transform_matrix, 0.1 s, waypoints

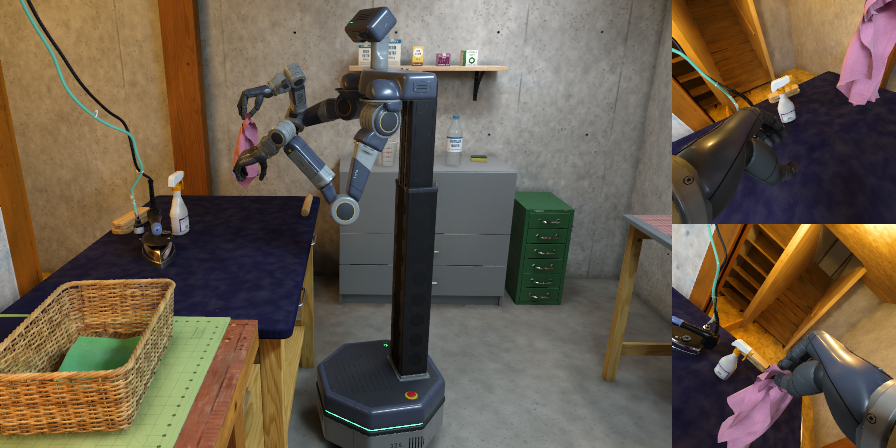R 488 -187 1273, 41 -1 -91, 91 -3 41, 0, tips 14 38 125, 22 50 125, 4 50 126, -13 47 122, -28 49 109. L 475 56 1107, -4 -45 -89, -91 39 -16, 40, tips 15 -19 124, 21 -75 125, 4 -75 125, -13 -75 122, -27 -77 110. Base. Camera 516 1797 1511, -17 -93 -32, -98 18 0
right matrix: 0.032 0.913 0.407 0.488 0.999 -0.031 -0.010 -0.187 0.003 0.407 -0.913 1.273; gripper: 0.000; thumb: 0.014 0.038 0.125; index: 0.022 0.050 0.125; middle: 0.004 0.050 0.126; ring: -0.013 0.047 0.122; little: -0.028 0.049 0.109
left matrix: -0.414 -0.910 -0.036 0.475 -0.807 0.385 -0.447 0.056 0.421 -0.156 -0.894 1.107; gripper: 0.040; thumb: 0.015 -0.019 0.124; index: 0.021 -0.075 0.125; middle: 0.004 -0.075 0.125; ring: -0.013 -0.075 0.122; little: -0.027 -0.077 0.110
base: 0.000 0.000 0.000

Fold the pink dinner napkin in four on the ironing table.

right matrix: 0.032 0.913 0.407 0.488 0.999 -0.031 -0.010 -0.187 0.003 0.407 -0.913 1.272; thumb: 0.016 0.055 0.119; index: 0.020 0.040 0.121; middle: 0.004 0.046 0.123; little: -0.028 0.050 0.109
left matrix: -0.416 -0.909 -0.034 0.476 -0.808 0.386 -0.445 0.055 0.417 -0.157 -0.895 1.107
